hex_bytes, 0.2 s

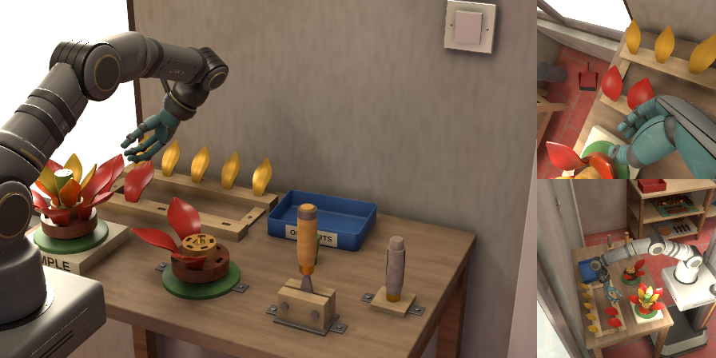R -273 645 1485, -83 36 -43, 9 84 54, 20, tips 13 23 105, 18 56 105, 3 56 105. Base. Camera 1592, -1 43 90, 100 1 0

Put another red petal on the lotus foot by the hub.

7CB85B7597BE897856C09800800800800800800800800800800800800
